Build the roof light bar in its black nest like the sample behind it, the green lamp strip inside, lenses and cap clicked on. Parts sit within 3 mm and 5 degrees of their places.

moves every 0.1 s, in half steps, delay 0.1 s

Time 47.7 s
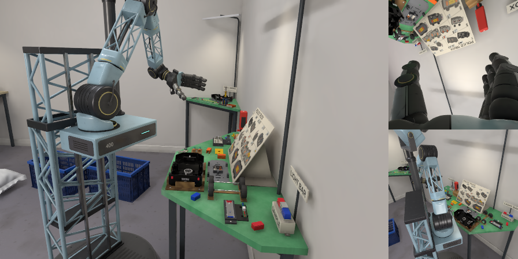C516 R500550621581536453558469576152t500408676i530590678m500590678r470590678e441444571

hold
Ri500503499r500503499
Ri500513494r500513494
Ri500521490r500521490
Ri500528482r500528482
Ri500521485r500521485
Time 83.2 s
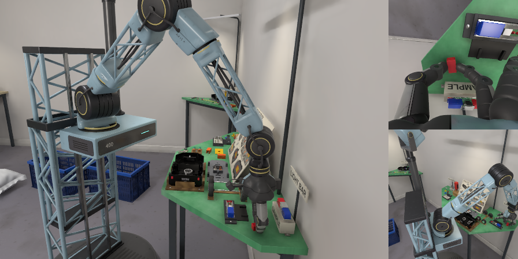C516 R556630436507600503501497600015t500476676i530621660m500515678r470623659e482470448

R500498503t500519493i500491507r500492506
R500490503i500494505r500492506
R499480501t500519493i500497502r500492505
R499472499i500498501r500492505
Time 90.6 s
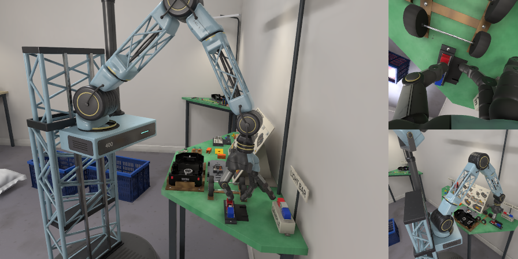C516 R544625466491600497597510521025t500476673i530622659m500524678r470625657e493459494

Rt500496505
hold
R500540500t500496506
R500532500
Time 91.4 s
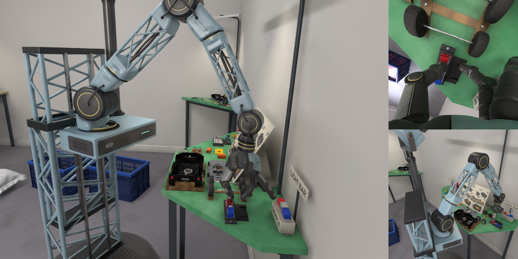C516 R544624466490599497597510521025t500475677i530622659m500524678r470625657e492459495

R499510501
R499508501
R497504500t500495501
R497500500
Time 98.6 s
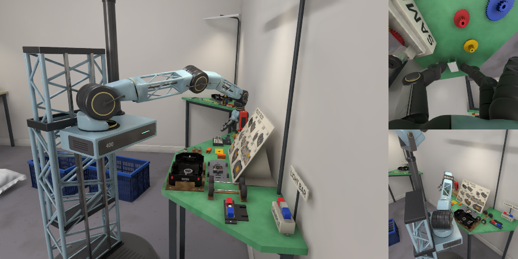C516 R582630694512595529408500539032t500471676i530622659m500526678r470625657e501531590

Rt500506500i500503497m500495500
Rt500506500m500495500
Rt500506500m500495500
Rt500501500m500499500
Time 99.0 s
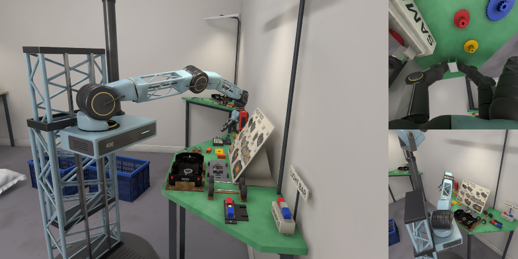C516 R582630694512595529408500539020t500478676i530621660m500521678r470625657e501531590

Rt500507497i500502498m500489496r500497502
Rt500514494i500498501m500478490r500493506
Rt500519491i500495504m500470485r500493506
Ri500493505m500472487r500492506
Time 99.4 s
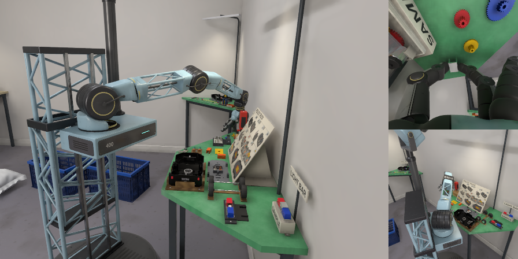C516 R582630694512595529408500539016t500480676i530619662m500519678r470622659e501531590

R499492499t500518492i500495504m500471487r500492506
R500486497t500517493i500496502r500492506
R499476496i500499501r500492505
R499470496r500492505
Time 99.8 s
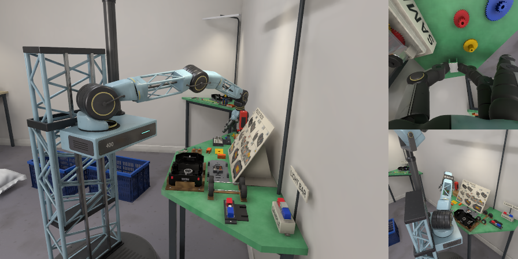C516 R582629694512595529408500539014t500481675i530609670m500519678r470613666e501530590

R497468497i500496503r500492505
R499474496i500498501r500492505
R499482496r500492505
R500488497
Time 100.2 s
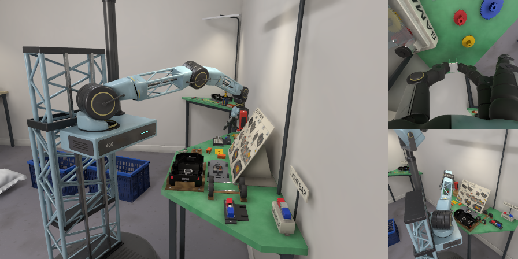C516 R582623693513595529408500539014t500481675i530606672m500519678r470603672e500525589

R499496499
hold
hold
hold
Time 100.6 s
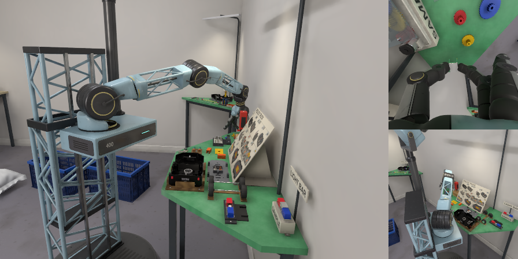C516 R582622693512595529408500539014t500481675i530603674m500519678r470598676e500524589

R482486499
R463472497
R441448497
R422436496
R408424496
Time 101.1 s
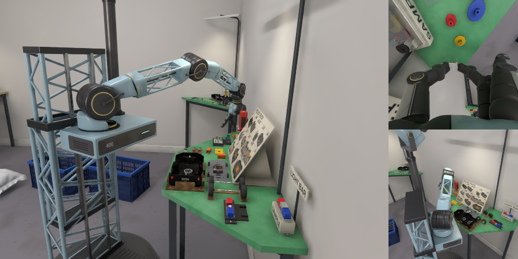C516 R575617693513595529408500540014t500481675i530603674m500519678r470598676e499513587

R405422488500502500500
R426424461503512500500e462382454
R447432434506522500500e477388429
R470440411507530499500e487398411
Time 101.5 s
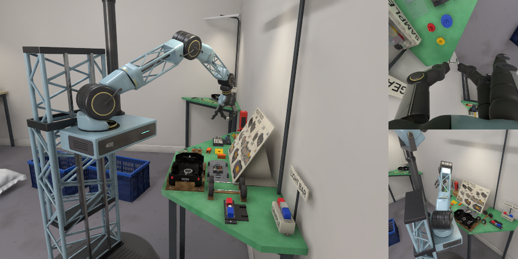C516 R558602689515594530410501543014t500481675i530603674m500519678r470598676e490487581

R481444400510534499500e474400415
R487448394511536500500e456402428
R488446390513538499500e442404437
R488446390513538499500e433410440
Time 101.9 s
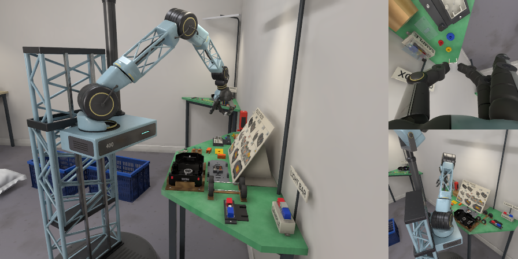C516 R553590669523592532422498563014t500481675i530603674m500519678r470598676e483466564

R488446390516538499500e429418441
R488446390516536499500e428424442
R490448388516536499500e426430444
R490448388517536500500e426438444
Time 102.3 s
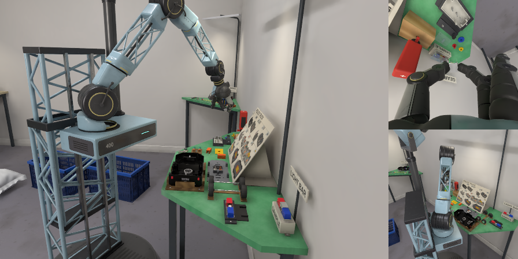C516 R551579647534587535442490581014t500481675i530603674m500519678r470598676e469448551

R491448390520536500500
R489458386517536503500
R489470383514536506500
R489486383510538510500
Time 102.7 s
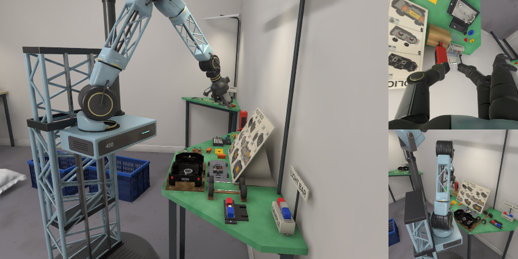C516 R549568623544582537464478591014t500481675i530603674m500519678r470598676e454436539

R491494381507538513500
R489498380507540513500
R489500380507540513500
R489500380507540513500
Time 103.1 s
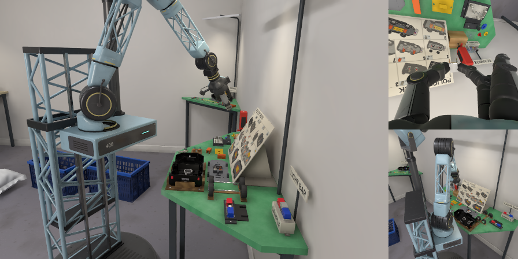C516 R547566599547583531492469595014t500481675i530603674m500519678r470598676e444430529

R491500378509540511500
R491500378507540510500
R489500380509540508500
R489500380509540508500
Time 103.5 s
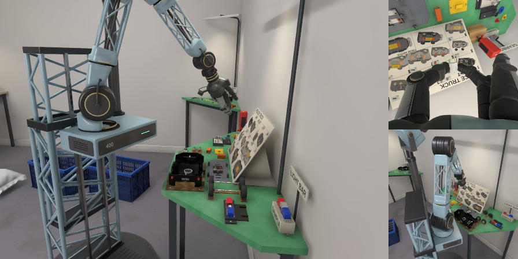C516 R545566573548585523521464591014t500481675i530603674m500519678r470598676e436427522

R491502378507540507500
R491500378509542506500
R489500380509542506500
R489504377507540507500
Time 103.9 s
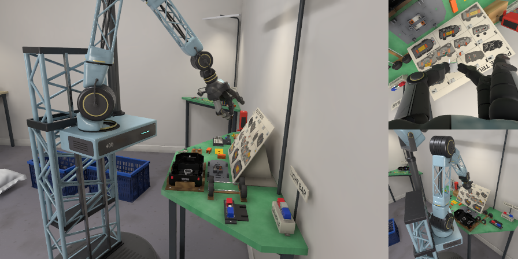C516 R543566549550586514548459578014t500481675i530603674m500519678r470598676e430425516

R492510380509540508500
R495524383509540514500
R495538385507538521500
R495548388509538525500
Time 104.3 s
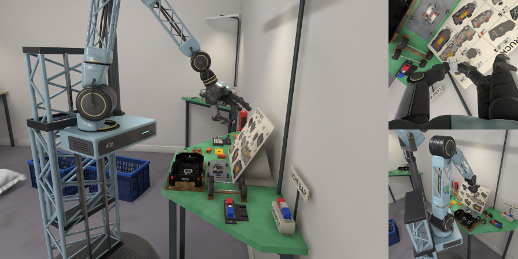C516 R541569524547588506570458557014t500481675i530603674m500519678r470598676e428424512

R494550390507538527500e562514494
R495548388504538524500e568518497
R495550391502538524500
R494550390502540524500m500470486r500501499
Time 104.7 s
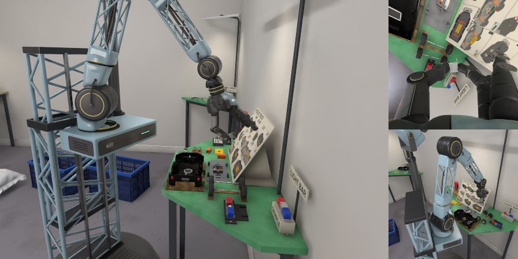C516 R539579501531595501589470534014t500481675i530603674m500519678r470598676e440427510

R494552390500540525500
R494550390497540523500
R495552391494540523500r500498500
R495558397493538521500
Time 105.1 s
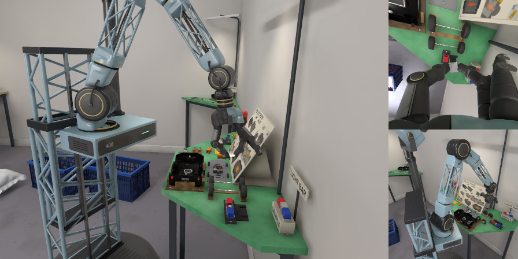C516 R537589478514599495599486506014t500481675i530603674m500519678r470598675e456433507

R495570405493534518500r500497501
R497584432496524513500e593558491
R498596462497512506500
R500592489
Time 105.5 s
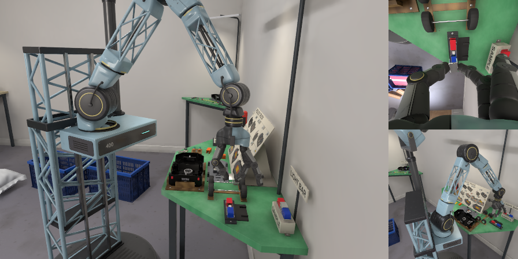C516 R536603459499600491598499482014t500481675i530603674m500519678r470595676e476444505

R500574497497500500500
R500544500499500499500
R500522500
R499508501
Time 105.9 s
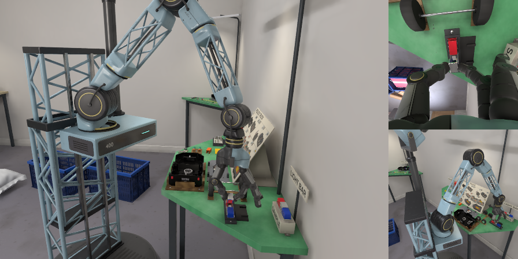C516 R536619457498599490598500481014t500481675i530603674m500519678r470595676e487453502

hold
hold
hold
hold
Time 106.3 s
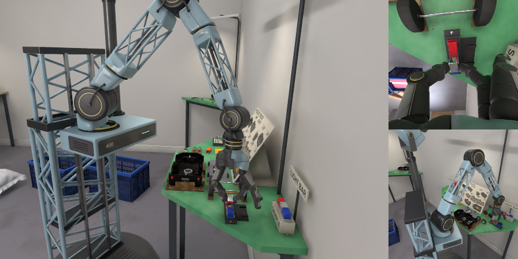C516 R536620457498599490598499481014t500481675i530603674m500519678r470595676e487453502

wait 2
R501504499500502500500
R503510500
R503512500499502501500
R500510500
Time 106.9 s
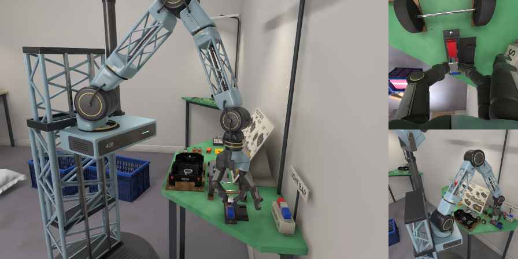C516 R536621457498599489598500480014t500481675i530603674m500519678r470595676e488454501

R500508497
R500506494
R500502494496500499500
R499502499492500500500
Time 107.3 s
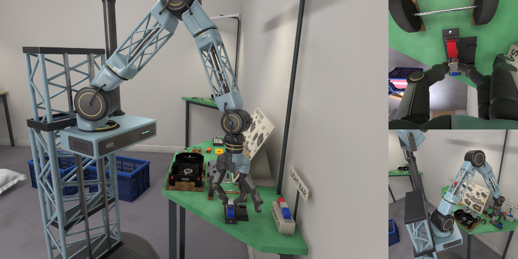C516 R536623456498599489598500480014t500481675i530603674m500519678r470595676e490455502

R499502501487500501500
R499504501484500501500
R499504501483500500500
R499504501483500500500
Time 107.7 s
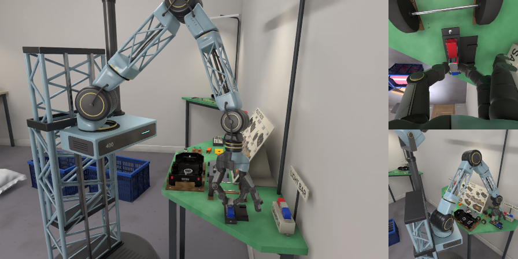C516 R536623457498598480598498480014t500481675i530603674m500519678r470595676e491456509

R499506504484502501500
R499506504484500501500
R500508503487500501500
R499506501492500500500
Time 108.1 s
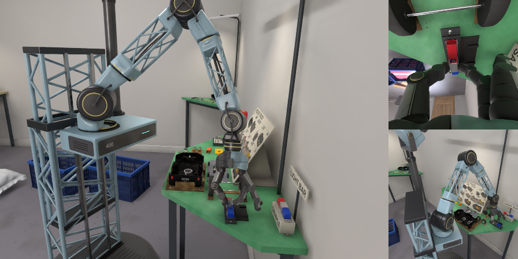C516 R536623457497595470598496480014t500481675i530603674m500519678r470595676e494460522

R500506500
R499508501
R500510500501500501500t500516494m500470485
R500512500
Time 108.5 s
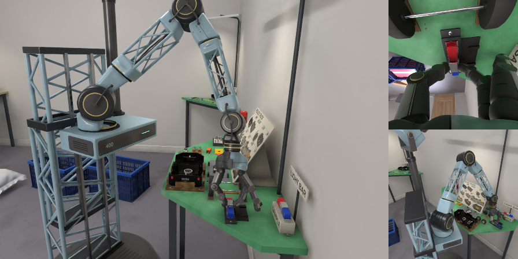C516 R536625458497595468598496480014t500481675i530603674m500519678r470595676e495462526

R500508500
R500508500
hold
hold
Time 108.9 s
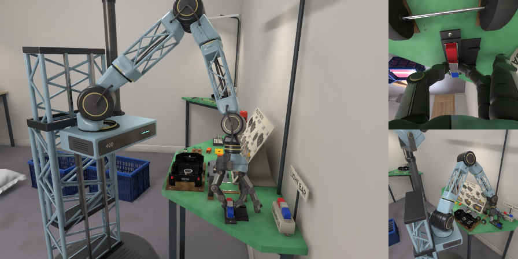C516 R536626457497595468598496480014t500481675i530603674m500518677r470595676e497463526

hold
R500502500503498500500
R500500500503494500500
R500498500503492500500
R500498500501492499500
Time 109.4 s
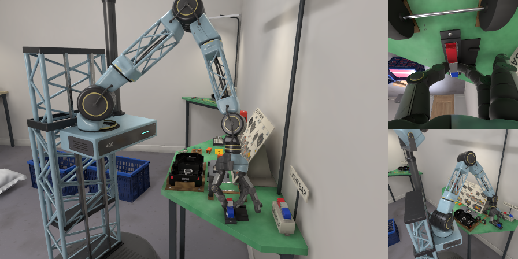C516 R536626457497595469598497482014t500481675i530603674m500518677r470595676e496462524

R500498500500494500500
hold
R500500500
hold
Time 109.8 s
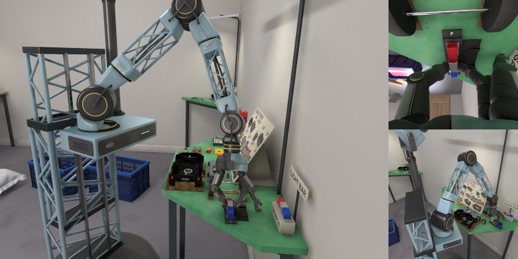C516 R536626458498595469599497486014t500481675i530603674m500518677r470595676e495461523

hold
hold
hold
R500502500
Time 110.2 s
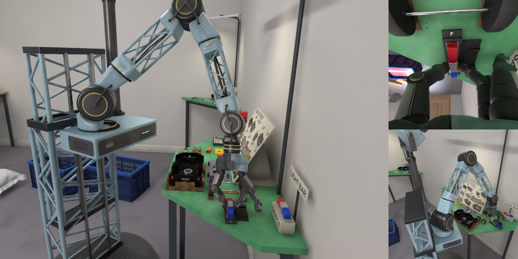C516 R536626457498595469599497486014t500481675i530603674m500518677r470595676e496461523

hold
R500504500
hold
hold
